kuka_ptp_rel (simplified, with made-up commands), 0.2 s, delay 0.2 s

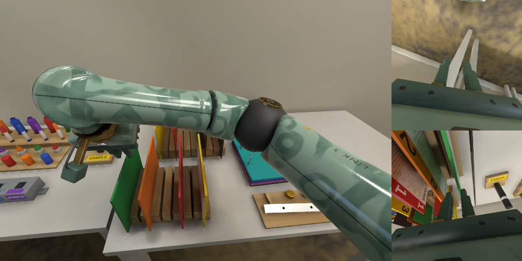R joints 98 -6 -76 84 112 -135 142, 500 90 1042, 41 -6 -91, 14 99 0, 17. L joints -16 6 -13 119 38 -95 39, 293 149 662, 19 -22 -96, 8 97 -21, 28. Torso joints 287. Base. Head -12 37. Camera 171 -17 1336, 78 -17 -60, -21 -98 0

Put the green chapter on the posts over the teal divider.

R: PTP_REL {A1 0.14, A2 -0.26, A3 -0.17, A4 -0.45, A5 0.21, A6 -0.09, A7 0.12}
